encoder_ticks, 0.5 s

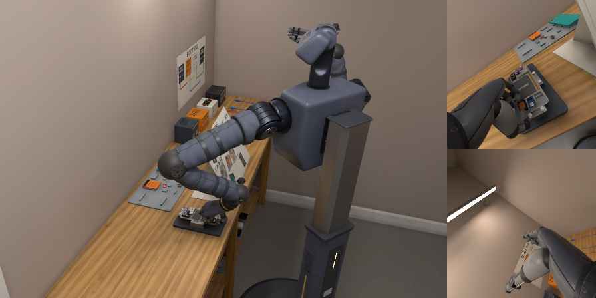R joints 34 33 18 130 48 -68 97, 527 -294 632, 63 77 11, 77 -64 5, 96, tips 15 -12 123, 21 106 124, 4 106 125, -13 107 122, -28 104 102. L joints 28 75 -119 134 -30 -86 150, 185 333 41, 10 -7 -99, -77 -64 -3, 11, tips 17 -29 107, 18 -64 108, 7 -44 65, -10 -41 58, -22 -41 52. Torso joints 828. Base. Camera -920 1058 1135, 71 -49 -50, -55 -83 4
2436,2428,2256,3524,2591,1272,3154,96,15,-12,123,21,106,124,4,106,125,-13,107,122,-28,104,102,2366,2899,690,3574,1706,1075,3751,11,17,-29,107,18,-64,108,7,-44,65,-10,-41,58,-22,-41,52,828,0,0,2048

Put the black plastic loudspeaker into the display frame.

2437,2429,2256,3524,2591,1271,3155,96,15,-12,123,21,106,124,4,106,125,-13,107,122,-28,104,102,2358,2900,698,3571,1703,1078,3752,16,18,-25,107,18,-68,108,7,-44,67,-10,-41,58,-21,-40,53,828,0,0,2048
